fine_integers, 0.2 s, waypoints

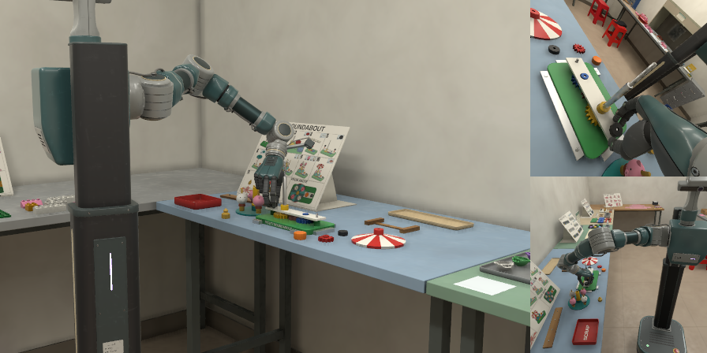R 159 -566 55, 0 -1 -100, -69 72 -1, 28, tips 15 26 124, 24 70 125, 6 68 125, -9 43 56, -22 42 51. Base. Camera -1556 307 424, 89 -44 -15, -44 -90 0
15852,-56561,5492,11647,-29112,190,2757,1488,2628,12410,2375,6963,12504,632,6808,12517,-947,4255,5587,-2192,4171,5071,0,0,0

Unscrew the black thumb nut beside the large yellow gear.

15813,-56511,5505,4948,-31053,153,2741,1506,2574,12408,2376,6770,12506,626,6779,12482,-952,4259,5578,-2144,4127,5130,8,3,3
